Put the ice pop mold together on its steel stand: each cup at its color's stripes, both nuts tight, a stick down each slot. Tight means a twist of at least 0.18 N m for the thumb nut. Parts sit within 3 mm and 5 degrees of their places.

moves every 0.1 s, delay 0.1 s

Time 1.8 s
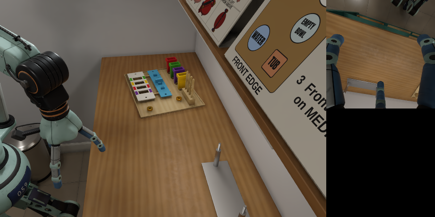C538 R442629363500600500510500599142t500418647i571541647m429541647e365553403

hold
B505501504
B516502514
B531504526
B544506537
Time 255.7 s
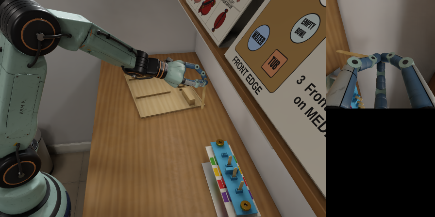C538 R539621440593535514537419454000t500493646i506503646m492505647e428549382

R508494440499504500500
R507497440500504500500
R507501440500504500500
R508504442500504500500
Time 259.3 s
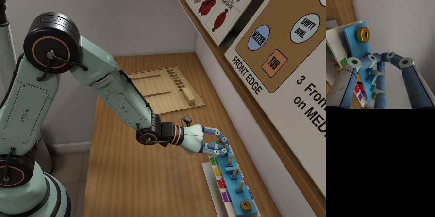C538 R551650393594534505532419450002t500492646i507503646m491506648e445556378

Rt500487500i511507500m489506499
Rm491505499
Rm494503500
hold
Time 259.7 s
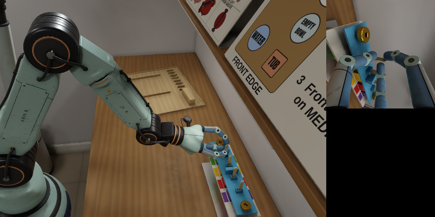C538 R551650393594534505532419450024t500480646i517509646m482511647e445556378

hold
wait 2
R498499500
R491496499
R483493499
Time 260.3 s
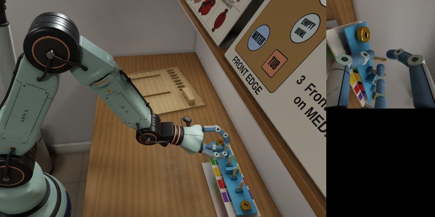C538 R550650392594534505532419450027t500478646i519511646m481511647e445556378

R476487499
R472481498
R473473497
R477468497
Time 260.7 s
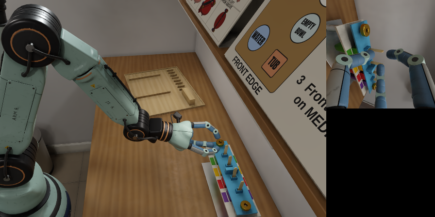C538 R541644392594534505532419450027t500478646i519511646m481511647e435551376

R482471498501500501500
R486477499
R493487499500500500500
hold
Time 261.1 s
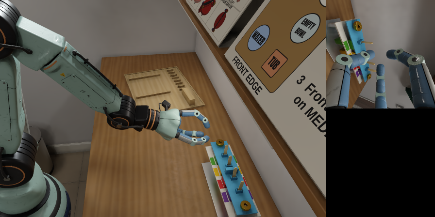C538 R531631391594535505532420450027t500478646i519511646m481511647e417545372

R501500500
hold
hold
hold
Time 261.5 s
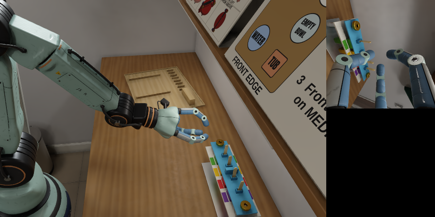C538 R532631391594535505532420450027t500478646i519511646m481511647e417545372

hold
hold
hold
hold
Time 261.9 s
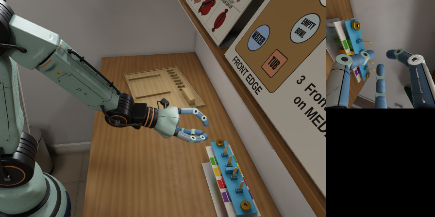C538 R532631391594535505532420450027t500478646i519511646m481511647e417545372

hold
hold
hold
hold
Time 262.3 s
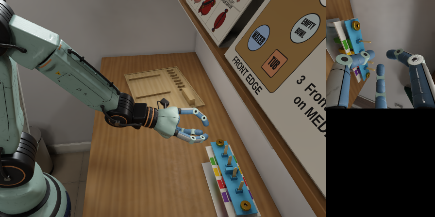C538 R532631391594535505532420450027t500478646i519511646m481511647e417545372

done
